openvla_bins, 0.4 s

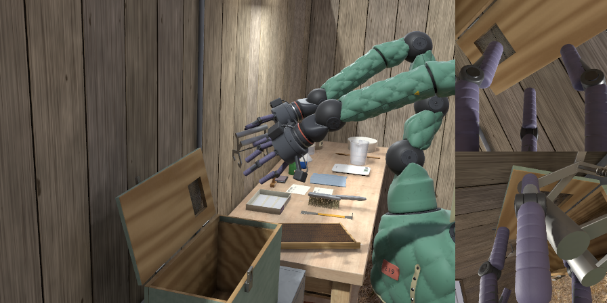R 74 -58 1715, -90 44 -3, 21 51 83, 62. L 66 48 1369, -74 55 39, -41 8 -91, 63. Camera 1800, 3 -97 -25

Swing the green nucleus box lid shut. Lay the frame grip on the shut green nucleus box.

99 99 101 117 133 121 102 106 133 138 88 147 159 158
